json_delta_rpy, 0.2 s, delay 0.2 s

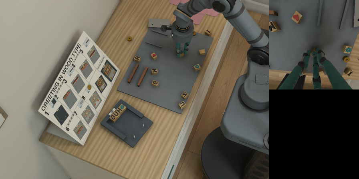R 459 -190 36, 0 0 -100, 76 -65 0, 27. Base. Camera 142 825 1644, 24 -40 -88, -91 -41 -6

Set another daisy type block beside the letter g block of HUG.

{"arm": {"position": {"x": 0.5, "y": 0.8, "z": 21.9}, "grip": 0.16}}
